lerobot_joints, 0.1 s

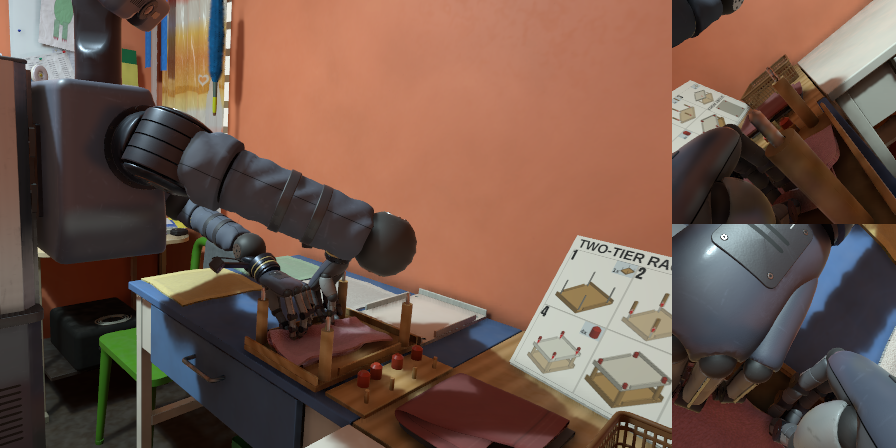R joints 63 43 -79 103 76 -77 -34, 463 -173 38, 1 -42 -91, -1 91 -42, 0, tips 16 45 122, 22 58 126, 4 57 124, -12 54 122, -28 56 110. L joints 60 18 -98 102 58 -19 0, 353 -175 37, 0 -42 -91, -1 91 -42, 0, tips 16 -40 123, 21 -56 126, 2 -55 127, -13 -52 122, -28 -53 110. Torso joints 673. Base. Camera -247 -877 432, 70 69 -18, 71 -70 7
{"right_j1.pos": 63.0, "right_j2.pos": 43.4, "right_j3.pos": -78.6, "right_j4.pos": 102.7, "right_j5.pos": 76.0, "right_j6.pos": -76.9, "right_j7.pos": -33.7, "right_grip.pos": 0, "right_thumb_x.pos": 15.9, "right_thumb_y.pos": 44.9, "right_thumb_z.pos": 122.3, "right_index_x.pos": 21.9, "right_index_y.pos": 57.9, "right_index_z.pos": 126.4, "right_middle_x.pos": 3.6, "right_middle_y.pos": 56.8, "right_middle_z.pos": 124.1, "right_ring_x.pos": -12.4, "right_ring_y.pos": 54.2, "right_ring_z.pos": 121.7, "right_little_x.pos": -28.4, "right_little_y.pos": 55.6, "right_little_z.pos": 109.6, "left_j1.pos": 60.1, "left_j2.pos": 17.5, "left_j3.pos": -98.1, "left_j4.pos": 102.2, "left_j5.pos": 58.1, "left_j6.pos": -18.7, "left_j7.pos": 0.0, "left_grip.pos": 0, "left_thumb_x.pos": 16.2, "left_thumb_y.pos": -40.4, "left_thumb_z.pos": 122.6, "left_index_x.pos": 21.0, "left_index_y.pos": -56.3, "left_index_z.pos": 125.9, "left_middle_x.pos": 2.2, "left_middle_y.pos": -54.8, "left_middle_z.pos": 126.6, "left_ring_x.pos": -12.9, "left_ring_y.pos": -52.2, "left_ring_z.pos": 122.1, "left_little_x.pos": -28.2, "left_little_y.pos": -53.1, "left_little_z.pos": 109.9, "t1.pos": 673.2, "forward.pos": 0.0, "left.pos": 0.0, "turn_left.pos": 0.0}

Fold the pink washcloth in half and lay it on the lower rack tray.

{"right_j1.pos": 63.1, "right_j2.pos": 43.4, "right_j3.pos": -78.5, "right_j4.pos": 102.8, "right_j5.pos": 76.1, "right_j6.pos": -77.0, "right_j7.pos": -33.6, "right_grip.pos": 21, "right_thumb_x.pos": 14.9, "right_thumb_y.pos": 27.8, "right_thumb_z.pos": 124.7, "right_index_x.pos": 21.0, "right_index_y.pos": 65.0, "right_index_z.pos": 125.4, "right_middle_x.pos": 3.7, "right_middle_y.pos": 65.0, "right_middle_z.pos": 125.6, "right_ring_x.pos": -12.4, "right_ring_y.pos": 62.3, "right_ring_z.pos": 121.2, "right_little_x.pos": -28.1, "right_little_y.pos": 65.8, "right_little_z.pos": 109.3, "left_j1.pos": 60.0, "left_j2.pos": 17.6, "left_j3.pos": -97.8, "left_j4.pos": 102.4, "left_j5.pos": 57.8, "left_j6.pos": -19.0, "left_j7.pos": 0.2, "left_grip.pos": 20, "left_thumb_x.pos": 14.7, "left_thumb_y.pos": -28.3, "left_thumb_z.pos": 124.1, "left_index_x.pos": 21.0, "left_index_y.pos": -65.0, "left_index_z.pos": 124.8, "left_middle_x.pos": 3.7, "left_middle_y.pos": -65.1, "left_middle_z.pos": 125.0, "left_ring_x.pos": -12.9, "left_ring_y.pos": -64.5, "left_ring_z.pos": 121.3, "left_little_x.pos": -27.7, "left_little_y.pos": -65.3, "left_little_z.pos": 109.3, "t1.pos": 673.2, "forward.pos": 0.0, "left.pos": 0.0, "turn_left.pos": 0.0}
